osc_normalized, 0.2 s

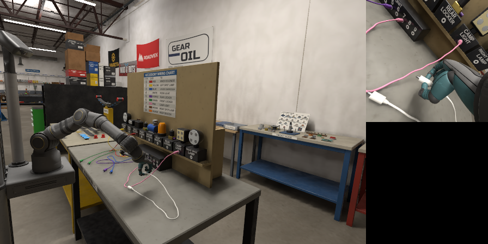R 440 -405 958, -1 3 -100, 99 11 0, 3, tips 15 28 90, 16 49 91, 6 37 53. Base. Camera -27 -1240 1383, 64 76 -15, 77 -64 4

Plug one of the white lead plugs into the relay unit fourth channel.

[0.039, 0.095, 0.102, 0.110, 0.058, -0.083, 1.00, 0.000, 0.000, 0.000, 0.000, 0.000, 0.000, 0.000, 0.000, 0.000, 0.000, 0.000, 0.000]
